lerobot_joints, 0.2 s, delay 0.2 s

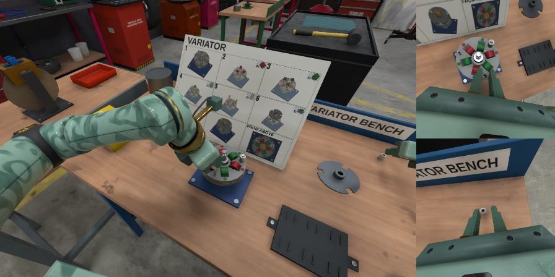R joints 56 56 -56 67 -134 49 5, 635 -497 57, 67 -6 -74, -10 -99 -1, 26. L joints 64 37 -63 132 92 -108 -107, 395 65 160, 35 -35 -87, -71 -70 -1, 15. Torso joints 415. Base. Camera 120 18 519, 68 16 -72, 23 -97 0
{"right_j1.pos": 56.2, "right_j2.pos": 55.7, "right_j3.pos": -56.1, "right_j4.pos": 66.7, "right_j5.pos": -133.5, "right_j6.pos": 49.3, "right_j7.pos": 4.8, "right_grip.pos": 24, "left_j1.pos": 64.3, "left_j2.pos": 36.5, "left_j3.pos": -63.0, "left_j4.pos": 132.4, "left_j5.pos": 92.1, "left_j6.pos": -107.9, "left_j7.pos": -106.8, "left_grip.pos": 14, "t1.pos": 415.4, "forward.pos": 0.0, "left.pos": 0.0, "turn_left.pos": 0.0}

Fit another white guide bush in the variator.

{"right_j1.pos": 55.9, "right_j2.pos": 51.9, "right_j3.pos": -56.3, "right_j4.pos": 61.9, "right_j5.pos": -133.8, "right_j6.pos": 46.9, "right_j7.pos": 4.4, "right_grip.pos": 24, "left_j1.pos": 62.2, "left_j2.pos": 36.3, "left_j3.pos": -63.7, "left_j4.pos": 132.1, "left_j5.pos": 89.1, "left_j6.pos": -106.8, "left_j7.pos": -107.7, "left_grip.pos": 9, "t1.pos": 415.3, "forward.pos": -0.1, "left.pos": 0.1, "turn_left.pos": 0.0}
